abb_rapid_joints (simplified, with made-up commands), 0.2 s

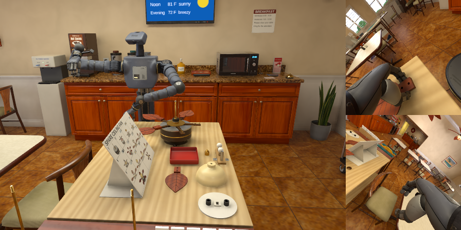R joints 117 77 -87 111 80 -76 35, 520 -371 1178, 17 0 -98, 98 0 17, 44, tips 15 17 124, 24 76 126, 6 77 126, -10 41 66, -22 39 60. L joints 67 25 -98 100 77 -41 -17, 411 -47 775, 0 0 -100, 1 100 0, 28, tips 15 -25 124, 24 -68 125, 7 -68 125, -9 -40 59, -21 -39 54. Torso joints 672. Base. Camera 2168 406 1437, -95 -6 -32, -6 100 -1
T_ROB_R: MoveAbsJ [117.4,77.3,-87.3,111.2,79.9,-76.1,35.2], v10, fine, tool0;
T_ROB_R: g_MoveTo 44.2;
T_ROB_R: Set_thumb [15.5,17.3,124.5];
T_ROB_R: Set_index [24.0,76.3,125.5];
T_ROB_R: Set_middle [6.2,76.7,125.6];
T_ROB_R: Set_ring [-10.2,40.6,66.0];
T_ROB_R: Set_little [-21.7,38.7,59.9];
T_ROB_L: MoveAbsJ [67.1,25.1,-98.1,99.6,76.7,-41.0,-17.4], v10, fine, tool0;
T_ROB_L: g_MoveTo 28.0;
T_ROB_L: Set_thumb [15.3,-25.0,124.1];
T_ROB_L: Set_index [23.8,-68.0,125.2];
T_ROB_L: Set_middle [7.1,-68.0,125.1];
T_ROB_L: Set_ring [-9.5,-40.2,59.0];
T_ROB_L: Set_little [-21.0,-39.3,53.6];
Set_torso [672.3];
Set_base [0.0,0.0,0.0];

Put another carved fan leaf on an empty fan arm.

T_ROB_R: MoveAbsJ [117.4,77.3,-87.3,111.3,79.9,-76.1,35.2], v10, fine, tool0;
T_ROB_R: Set_thumb [16.2,17.1,124.7];
T_ROB_R: Set_index [24.0,75.6,125.8];
T_ROB_R: Set_middle [6.2,76.1,126.0];
T_ROB_R: Set_ring [-10.2,40.7,65.4];
T_ROB_R: Set_little [-21.5,38.7,59.9];
T_ROB_L: MoveAbsJ [68.7,25.5,-97.8,101.8,75.6,-42.2,-14.2], v80, fine, tool0;
T_ROB_L: g_MoveTo 13.4;
T_ROB_L: Set_thumb [18.1,-54.0,113.5];
T_ROB_L: Set_index [21.8,-52.1,120.3];
T_ROB_L: Set_middle [6.0,-52.2,119.1];
T_ROB_L: Set_ring [-9.5,-41.2,56.9];
T_ROB_L: Set_little [-20.8,-39.7,53.0];
